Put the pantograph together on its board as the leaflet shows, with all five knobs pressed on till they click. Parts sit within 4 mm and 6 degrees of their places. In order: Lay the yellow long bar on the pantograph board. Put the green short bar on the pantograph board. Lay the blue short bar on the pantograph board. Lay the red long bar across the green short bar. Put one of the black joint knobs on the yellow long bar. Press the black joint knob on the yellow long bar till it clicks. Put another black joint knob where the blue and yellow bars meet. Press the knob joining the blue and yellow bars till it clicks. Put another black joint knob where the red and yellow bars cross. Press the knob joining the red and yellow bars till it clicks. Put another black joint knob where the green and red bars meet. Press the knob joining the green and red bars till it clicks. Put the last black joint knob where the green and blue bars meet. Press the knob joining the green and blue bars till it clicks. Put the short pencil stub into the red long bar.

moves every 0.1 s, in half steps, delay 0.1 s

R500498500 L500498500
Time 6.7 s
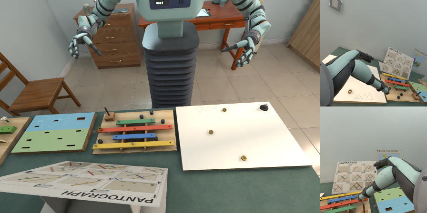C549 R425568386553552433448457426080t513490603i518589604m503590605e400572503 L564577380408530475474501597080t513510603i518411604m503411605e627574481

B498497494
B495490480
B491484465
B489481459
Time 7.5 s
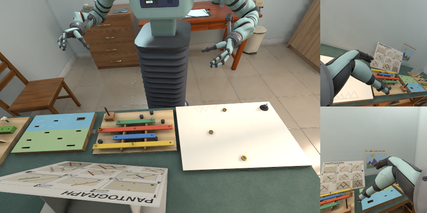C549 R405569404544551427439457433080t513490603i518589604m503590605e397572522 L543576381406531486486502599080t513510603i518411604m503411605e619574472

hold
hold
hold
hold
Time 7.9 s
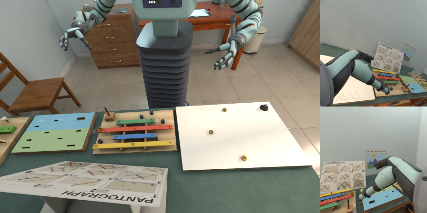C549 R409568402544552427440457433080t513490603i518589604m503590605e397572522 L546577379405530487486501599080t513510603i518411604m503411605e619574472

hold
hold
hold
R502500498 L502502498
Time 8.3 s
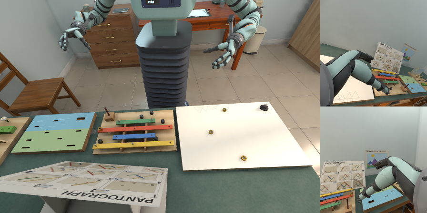C549 R408569403544552427439457433080t513490603i518589604m503590605e397572522 L545577380406530486486501599080t513510603i518411604m503411605e619574472

R500510498e504514499 L500510500e513496493
R498526500e506532499 L498524500e522500489
R500540500e506544499 L500540498e520514488
R500548498e506544501 L500548498e516520489
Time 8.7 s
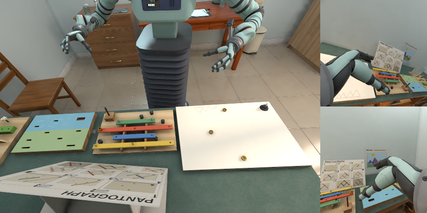C549 R408573403544552427439457433080t513490603i518589604m503590605e398576522 L545582380406530486486501599080t513510603i518411604m503411605e622574471

R499552496502500500500e500536500 L500550498502500500500e512522491
R499552496504500499500e498532498 L500544498e509524492
R499548496504500499500e497534496 L500538500e507524494
R499546496504500499500e497534495 L500534500e507526496
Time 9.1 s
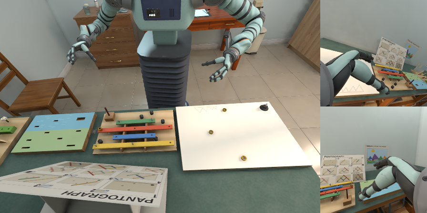C549 R408586402544553428439459432080t513490603i518589604m503590605e398584522 L545593379406530487486500599080t513510603i518411604m503411605e624579469

R499548496504500499500e497536495 L500534500e505526495
R499552494504500499500e499536494 L500536500e505526497
R499552494504500499500e499536494 L500536500e505526497
R499546496504500499500e497534495 L500530500e505526497
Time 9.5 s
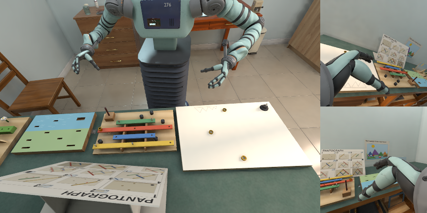C549 R407598401545555430439461431080t513490603i518589604m503590605e398592520 L545602379406531487486500599080t513510603i518411604m503411605e626585468

R500530498504500499500e495528495 L500518502498500500500e506522499
L498502502e504510499
R500500500 Le502500500
hold
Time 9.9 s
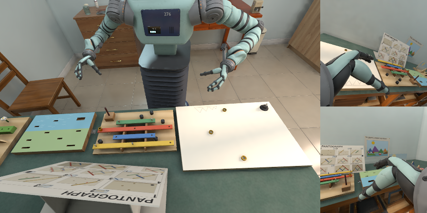C549 R407603400545557431439463430080t513490603i518589604m503590605e397598520 L545605379406530487486501599080t513510603i518411604m503411605e627589467

hold
hold
E503498
E521488
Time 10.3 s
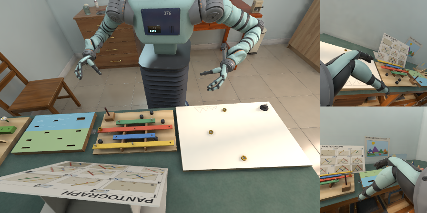C549 R407603400545557431439463430080t513490603i518589604m503590605e397598519 L545605380406530487486501599080t513510603i518411604m503411605e627589467

E548472
E571459
E574457
E554468
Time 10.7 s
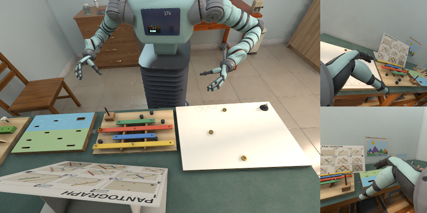C549 R407603400545557431439463430080t513490603i518589604m503590605e397598519 L545605379406530487486501599080t513510603i518411604m503411605e627589467

hold
hold
hold
hold
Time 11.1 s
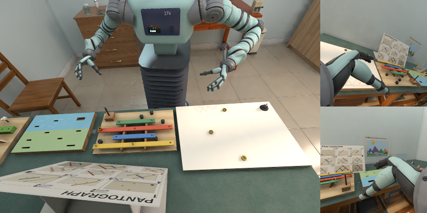C549 R407603400545557431439463430080t513490603i518589604m503590605e397598519 L545605379406530487486501599080t513510603i518411604m503411605e627589467

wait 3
Lm500503500
Li498500500m500520498
Li496500500m500543483
Li495500500m501547463
Lm502531463
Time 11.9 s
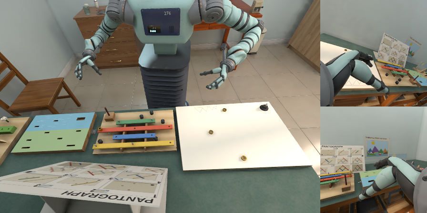C549 R407603400545557431439463430080t513490603i518589604m503590605e397598519 L545605379406530487486501599071t513510603i515411604m503442597e627589467

Lm502512476
hold
Lm500501495
L498498500t500499501i500502501
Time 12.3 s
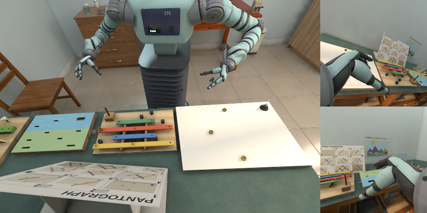C549 R407603400545557431439463430080t513490603i518589604m503590605e397598519 L545605379406530487486501599060t513510603i513413604m505463566e627589467

L476502482501502494500t500493501i500507501
L449504462500502486500t500489501i500512501
L437504450501502482500t500488501i500512500
L433506448503502482500i500510500
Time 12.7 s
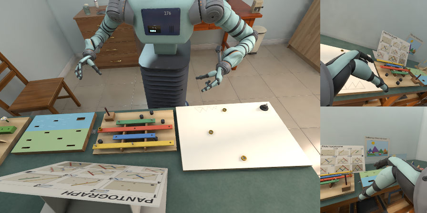C549 R407603400545557431439463430080t513490603i518589604m503590605e397598519 L537606374408536488487502599048t513504604i513422606m505463563e621599462

L433506448503502482500t500493499i500510499
L433504448503502480500t500496498i500511500
L435504450501502480500t500492499i500512500
L433506450501502480500t500490500i500505500
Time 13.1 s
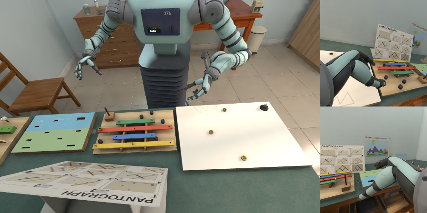C549 R407603400545557431439463430080t513490603i518589604m503590605e397598519 L522608362413549490490501599032t513494604i513435605m505463563e609612441

L433506450503502480500t500489500i500505500
L433504450503504480500t500493500i500501500
L433504450501504482500t500495499i501510498m500500499
L435506450501502482500t500501500i500501500
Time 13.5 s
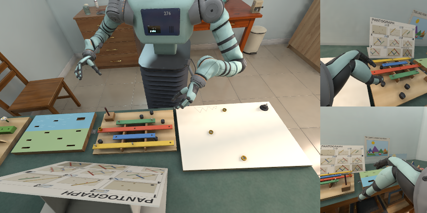C549 R407604400545557431439463430080t513490603i518589604m503590605e397598519 L507611351421561493492501600019t513484604i513440605m505463563e596615421

L433506450501502480500t500497500i500501500
L433506450501502480500t501488498i501509498
L433506450503502482500t500499500i500499500m500500501
L433506450503502482500t500497500i500502500
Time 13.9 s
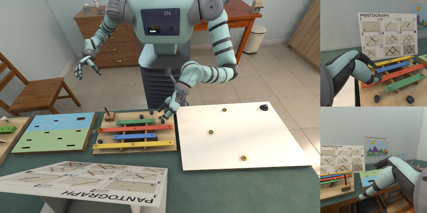C549 R407603400545557431439463430080t513490603i518589604m503590605e397598520 L492613339430572495495501600009t513478604i514447604m505463562e580613405

L435506450501502482500t499503501i499494501
L435506450501502482500
L436508452501502482500
L438512454500502484500
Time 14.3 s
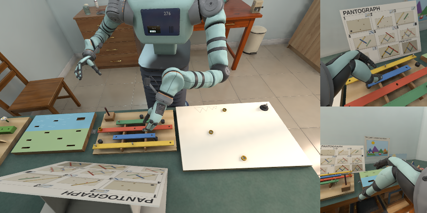C549 R407603400545557431439463430080t513490603i518589604m503590605e398598520 L477615328441581498497500600013t513479604i513443605m505463563e563605393

L446518458500502486500
L453524463500500486500
L471530476499500490500
L488536488
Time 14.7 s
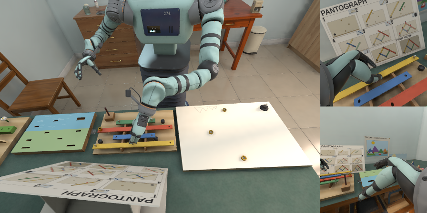C549 R407604400545557431439463430080t513490603i518589604m503590605e398598520 L465620319451587499499500600014t513479604i513442605m505463563e547597387

L499526494
hold
hold
hold
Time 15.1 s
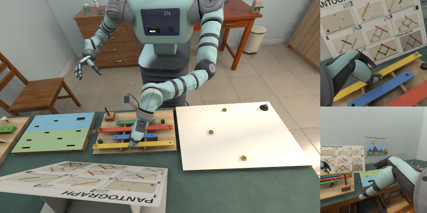C549 R407603400545557431439463430080t513490603i518589604m503590605e398598520 L464625318451587499499500600014t513479604i513442605m505463563e544596387

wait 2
L504496503
L504494503
L504494503
hold
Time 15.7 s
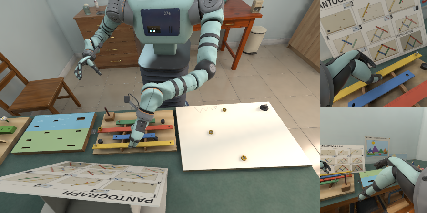C549 R407603400545557431439463430080t513490603i518589604m503590605e398598520 L464625318451587499499500600014t513479604i513442605m505463563e545596387

hold
L502512502502500498500
L502524500
L502526500
L502522502
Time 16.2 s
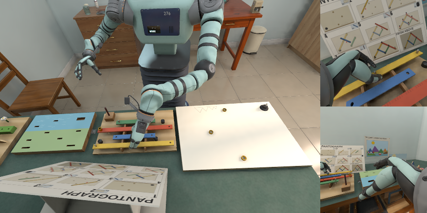C549 R407604400545557431439463430080t513490603i518589604m503590605e398598520 L464628318452588500499499600014t513479604i513442605m505463563e544597387

L504510503
hold
hold
Lt500497500i500502500
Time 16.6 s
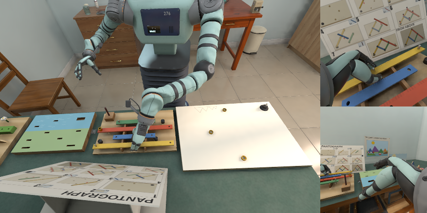C549 R407603400545557431439463430080t513490603i518589604m503590605e398598520 L464631318452588500499499600014t513479604i513442605m505463563e544598388

Lt500494500i500504500
hold
Lt500495500i500504500
Lt500499500i500501500
Lt500496499i500505499m500500499
Lt501492497i501509497m500500497
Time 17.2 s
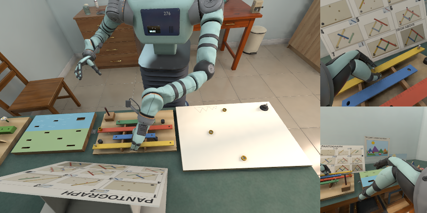C549 R407603400545557431439463430080t513490603i518589604m503590605e398598520 L464631318452588500499499600008t513475605i513445606m505463563e544597388

Lt501491497
Lt501490497i502510497m500500497
Li501509498m500500497
hold
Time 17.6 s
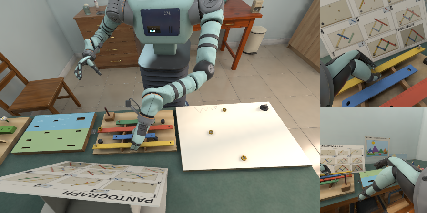C549 R407604400545557431439463430080t513490603i518589604m503590605e398598520 L464631318452588500499499600007t513474604i513446605m505463560e544597388

Lm500500497
hold
L502492500
L502466500m500500498
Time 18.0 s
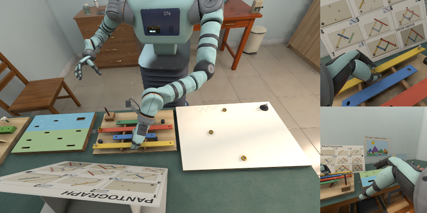C549 R407604400545557431439463430080t513490603i518589604m503590605e398598520 L464631318452588500499499600007t513474604i513446605m505463557e544597388

L502438502
L502434502e504478484
L502446502m500500498e507474483
L502468502e504482488
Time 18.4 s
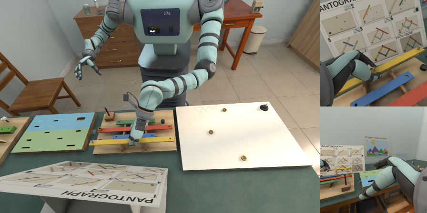C549 R407604400545557431439463430080t513490603i518589604m503590605e398598520 L464621318452588500498499600007t513474604i513446605m505463555e544595386

hold
hold
L502496502
L510496503500498500500t500492498i501508498m500499499
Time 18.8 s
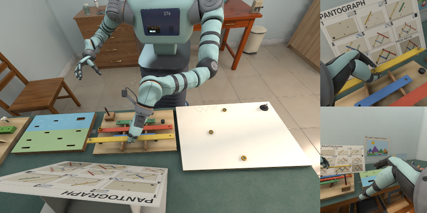C549 R407604400545557431439463430080t513490603i518589604m503590605e398598520 L464618318452588500498499600007t513474604i513446605m505463553e545592385

L545498509500490500500t500493498i501507498m500499500
L585498513498484500500t500494499i501506499m500500501
L607498516498480500500t500495499i501505499
L611500516500478500500t500496499i501504499m500501502
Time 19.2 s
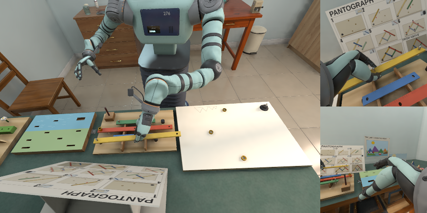C549 R407604400545557431439463430080t513490603i518589604m503590605e398598520 L473618319452588496492500600007t512474604i513446605m505462553e553597386

L609500516500478500500m500500503e575526525
L607500516500478500500m500500503e575520527
L607502516502478500500t500497500i500504499
L609500516502478500500m500500502
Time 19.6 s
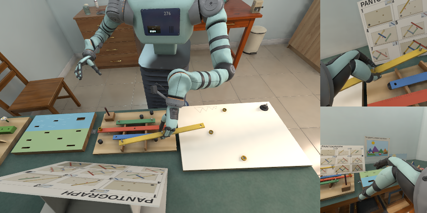C549 R407603400545557431439463430080t513490603i518589604m503590605e397598520 L497618322453587487475501597007t512475604i513446605m505463556e570604392

L609500516500478498500i500503499
L609500514500478498500
L609500514500478498500t501496499m500500501e565502538
L607502516500478498500e565498540
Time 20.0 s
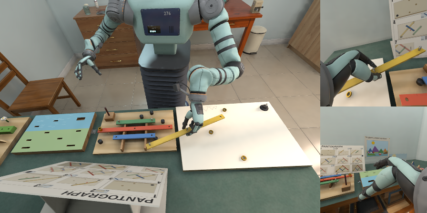C549 R407603400545557431439463430080t513490603i518589604m503590605e397598520 L521618325456587480459500591008t512475605i513446605m505463558e584607401

L607502516500478500500t501497499
L609500516500478500500
L609500516500478498500
L607500516500478498500
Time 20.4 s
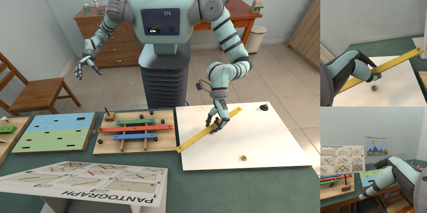C549 R407603400545557431439463430080t513490603i518589604m503590605e397598520 L545619328460587473445500584008t512475605i513445605m505463558e598607411

L607500516500478500500e550486544
L605500516500478500500e548482544
L603500515500478498500e542484545
L603502515500478498500e536484544
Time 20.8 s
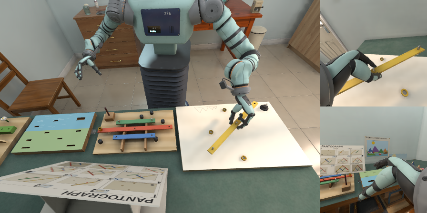C549 R407603400545557431439463430080t513490603i518589604m503590605e397598520 L568620330465587467432500573008t513475605i513446605m505463558e609604421

L593508514500480500500e528488541
L579516512498482500500e521494535
L551528510498488498500
L525532506500494498500
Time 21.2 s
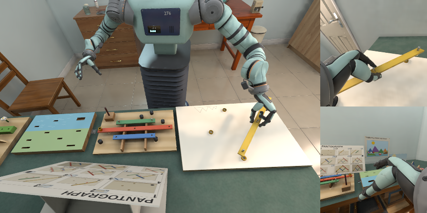C549 R407603400545557431439463430080t513490603i518589604m503590605e397598520 L589622333470587462422500562008t513475605i513446605m505463558e616601430

L510520501
hold
hold
hold
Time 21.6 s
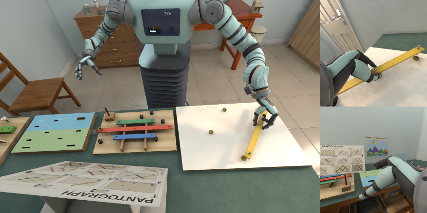C549 R407603400545557431439463430080t513490603i518589604m503590605e397598519 L593627333472588461420501560008t513475605i513446605m505463558e616603432

L499496504
hold
L498498502500500502500
L498500502
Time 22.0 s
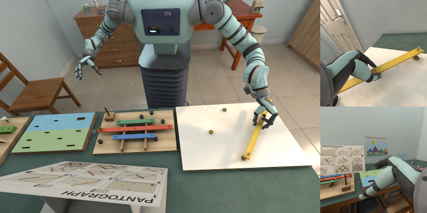C549 R407603400545557431439463430080t513490603i518589604m503590605e397598519 L593627333472588461420501560008t513475605i513446605m505463558e616603432

L498500502500502502500
L500502502
L500504502500500500500
L500506502
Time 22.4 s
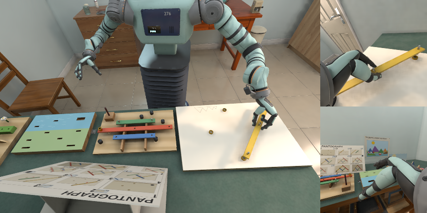C549 R407603400545557431439463430080t513490603i518589604m503590605e397598519 L592628333470587461421500561008t513475605i513446605m505463558e616603433

L500506502
L502504502
L502500502
L500498502
